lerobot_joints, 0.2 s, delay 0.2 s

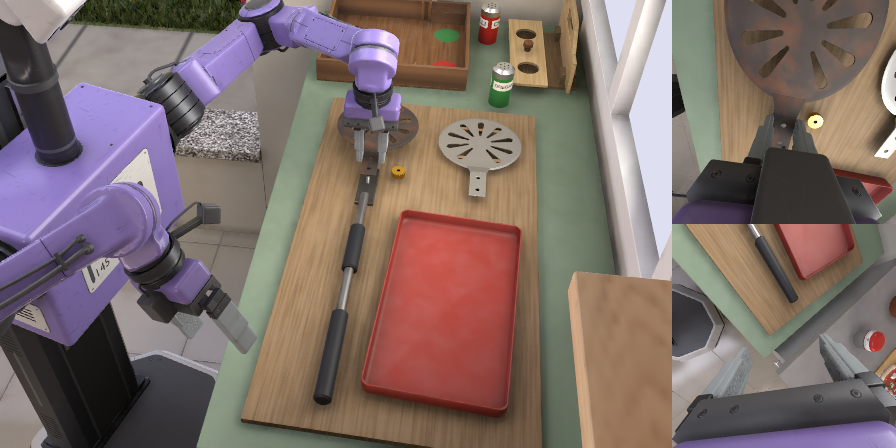R joints 153 56 66 127 86 95 -45, 408 -158 185, 41 11 -90, 90 -16 40, 94. L joints 129 87 69 118 53 131 -90, 400 384 64, 0 0 -100, 96 27 0, 30. Torso joints 599. Camera 793 -631 969, -30 64 -71, 91 41 -1
{"right_j1.pos": 153.2, "right_j2.pos": 56.4, "right_j3.pos": 65.5, "right_j4.pos": 127.1, "right_j5.pos": 85.5, "right_j6.pos": 94.9, "right_j7.pos": -44.7, "right_grip.pos": 100, "left_j1.pos": 128.9, "left_j2.pos": 86.6, "left_j3.pos": 68.8, "left_j4.pos": 118.4, "left_j5.pos": 52.6, "left_j6.pos": 131.3, "left_j7.pos": -89.5, "left_grip.pos": 32, "t1.pos": 599.3}

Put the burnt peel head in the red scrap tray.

{"right_j1.pos": 153.2, "right_j2.pos": 56.5, "right_j3.pos": 65.5, "right_j4.pos": 127.2, "right_j5.pos": 85.5, "right_j6.pos": 94.9, "right_j7.pos": -44.7, "right_grip.pos": 100, "left_j1.pos": 129.5, "left_j2.pos": 86.1, "left_j3.pos": 69.0, "left_j4.pos": 118.0, "left_j5.pos": 52.2, "left_j6.pos": 132.7, "left_j7.pos": -90.3, "left_grip.pos": 0, "t1.pos": 599.3}
